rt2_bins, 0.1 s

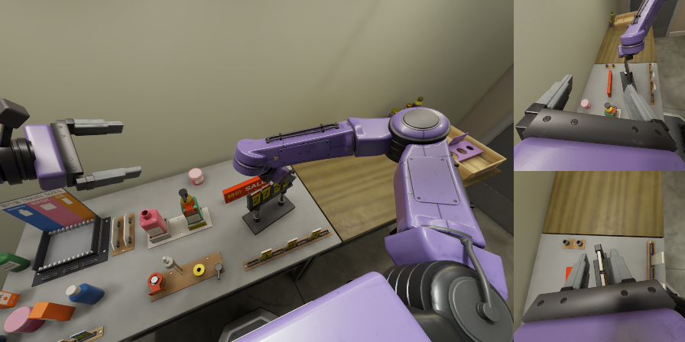R 474 -274 1047, 15 -64 -76, -97 -23 0, 40. L 486 106 1280, 33 -84 -44, -90 -14 -41, 94. Base. Camera 122 -29 1555, 60 -24 -76, -37 -93 0

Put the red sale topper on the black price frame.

0 128 128 128 128 128 128 147 128 128 128 128 128 128 0 128 128 128
